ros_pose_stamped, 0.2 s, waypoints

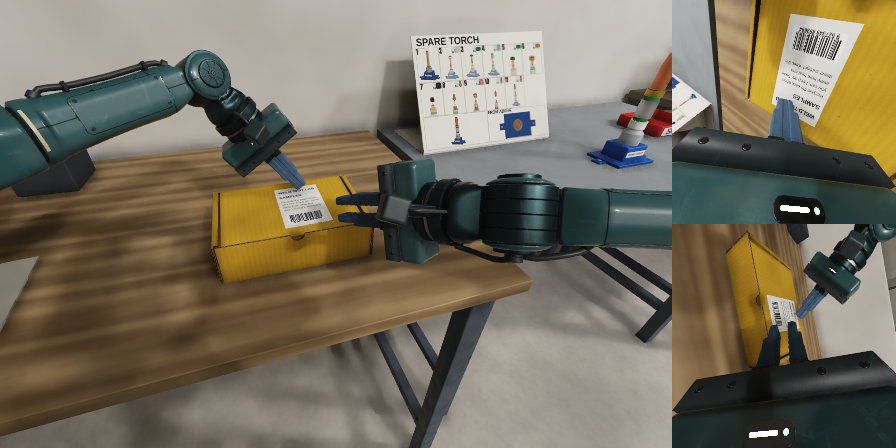R 487 0 126, 58 73 -37, 40 14 91, 12. L 620 90 96, 18 -54 -82, -27 77 -57, 0. Base. Head 2 36. Camera 117 3 370, 81 3 -59, 4 -100 0
right_pose: {position: {x: 0.4870, y: 0.0003, z: 0.1262}, orientation: {x: 0.361, y: 0.744, z: 0.549, w: 0.123}}
right_gripper: {position: 0.0123}
left_pose: {position: {x: 0.6201, y: 0.0897, z: 0.0959}, orientation: {x: -0.158, y: 0.941, z: -0.296, w: 0.044}}
left_gripper: {position: 0.0000}
base: {forward: 0.0000, left: 0.0000, turn_left: 0.000}
head: {pan: 0.036, tilt: 0.629}

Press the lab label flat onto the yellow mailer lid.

right_pose: {position: {x: 0.4823, y: -0.0079, z: 0.1302}, orientation: {x: 0.360, y: 0.745, z: 0.548, w: 0.122}}
left_pose: {position: {x: 0.6201, y: 0.0898, z: 0.0995}, orientation: {x: -0.158, y: 0.941, z: -0.296, w: 0.044}}
base: {forward: 0.0000, left: 0.0003, turn_left: 0.000}
